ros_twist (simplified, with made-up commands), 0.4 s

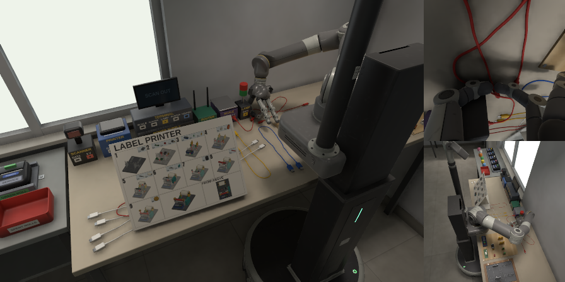R 506 30 8, -24 21 -95, -96 -21 20, 2, tips 0 -15 158, 30 124 157, 0 10 160, -30 124 157. Base. Camera -501 703 816, 72 -30 -63, -40 -91 -2

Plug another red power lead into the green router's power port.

twist: {linear: {x: 0.000, y: 0.000, z: 0.000}, angular: {x: 0.00, y: 0.00, z: 0.00}}
gripper: {position: 0.000}
thumb: {thumb_x: 0.000, thumb_y: 0.008, thumb_z: 0.001}
index: {index_x: 0.000, index_y: 0.000, index_z: 0.000}
middle: {middle_x: 0.000, middle_y: 0.006, middle_z: 0.001}
ring: {ring_x: 0.000, ring_y: 0.000, ring_z: 0.000}
cmd_vel: {linear: {x: 0.000, y: 0.000}, angular: {z: 0.000}}
